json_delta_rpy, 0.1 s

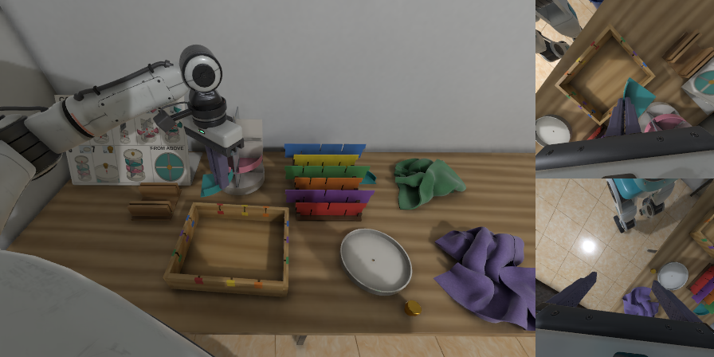R 310 -290 344, 0 0 -100, 58 81 0, 128. L 445 318 193, -1 0 -100, 20 98 0, 4. Base. Camera 143 38 582, 64 33 -69, 46 -89 0

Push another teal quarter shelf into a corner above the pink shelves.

{"left": {"position": {"x": 18.3, "y": -12.6, "z": 5.9}, "rotation": {"roll": -0.4, "pitch": -0.2, "yaw": -1.2}, "grip": 0.00}}
